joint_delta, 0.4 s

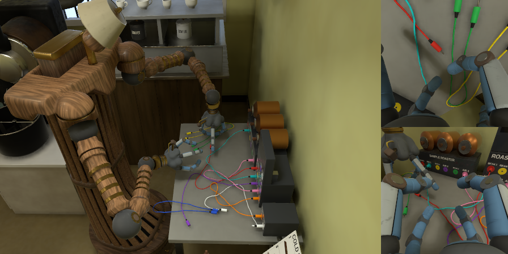R joints 44 69 -137 140 -43 -64 -129, 479 81 149, 69 70 -18, 42 -59 -69, 76, tips 0 -48 179, 48 0 179, 0 48 179, -48 0 179. L joints 74 81 -105 128 73 -84 72, 504 333 68, 0 0 -100, -96 -27 0, 22, tips 0 21 163, 146 0 158, 0 -21 163, -146 0 158. Torso joints 351. Base. Camera 882 -1048 1328, -27 72 -64, 95 32 -5

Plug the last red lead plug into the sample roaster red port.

R500500500500500500500501t500500500i501500500m500501500r500500500 L478467462493452509516501t500500500i501500500m500500500r500500500 B500500500
